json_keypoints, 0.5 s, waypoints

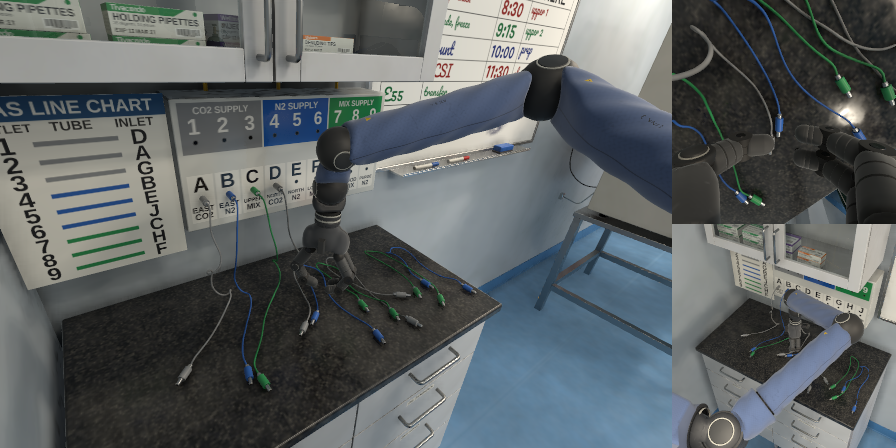R 817 -294 97, -2 7 -100, -92 -39 -1, 22, tips 0 -23 159, 15 22 160, -15 22 160. Base. Camera 412 258 644, 50 -73 -47, -80 -59 7
{"arm": {"points": [819.3, -301.6, 216.3, 836.1, -285.4, 96.7, 797.3, -301.9, 96.5], "thumb": [0.0, -23.1, 158.9], "index": [15.2, 21.5, 160.1], "middle": [-15.2, 21.6, 159.9]}, "base": [0.0, 0.0, 0.000]}

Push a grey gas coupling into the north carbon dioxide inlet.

{"arm": {"points": [831.5, -324.7, 138.5, 848.5, -308.2, 19.0, 809.5, -324.8, 18.7], "thumb": [0.0, -23.0, 158.9], "index": [15.2, 22.0, 160.7], "middle": [-15.2, 22.1, 160.0]}, "base": [0.1, 0.0, 0.000]}
